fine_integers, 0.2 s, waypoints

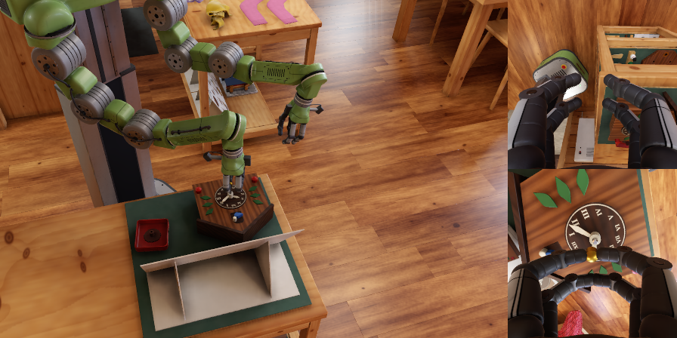R 574 22 133, 4 3 -100, -59 81 0, 9, tips 17 -12 130, 18 12 130, -18 6 130, -18 -4 130. L 550 311 143, -14 -21 -97, 85 -52 -1, 27, tips 18 21 146, 18 -22 146, -18 -22 146, -18 22 146. Base. Camera 1287 -716 1277, -45 53 -72, 74 68 3
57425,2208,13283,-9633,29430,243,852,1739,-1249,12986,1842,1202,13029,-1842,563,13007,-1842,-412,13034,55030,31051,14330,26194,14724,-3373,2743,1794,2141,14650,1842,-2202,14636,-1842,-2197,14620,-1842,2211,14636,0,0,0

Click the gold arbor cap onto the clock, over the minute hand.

57422,2736,11890,-9130,29485,271,0,1800,251,11991,1692,-1197,11331,-1842,-1749,11246,-1842,1944,11220,55047,31028,14325,26196,14725,-3373,2714,1815,2119,14580,1842,-2128,14634,-1842,-2170,14602,-1842,2131,14613,15,-5,-3
